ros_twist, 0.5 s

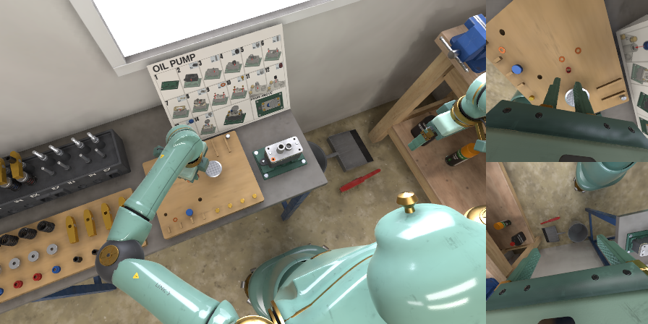R 310 -381 236, 0 0 -100, 0 100 0, 110. L 514 234 90, 0 0 -100, 74 -68 0, 26. Base. Camera 189 211 953, 33 -13 -94, -38 -93 0

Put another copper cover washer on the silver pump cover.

right_twist: {linear: {x: 0.000, y: 0.000, z: 0.000}, angular: {x: 0.00, y: 0.00, z: 0.00}}
right_gripper: {position: 0.110}
left_twist: {linear: {x: 0.011, y: 0.062, z: -0.085}, angular: {x: 0.00, y: 0.00, z: 0.35}}
left_gripper: {position: 0.021}
cmd_vel: {linear: {x: 0.000, y: 0.000}, angular: {z: 0.000}}
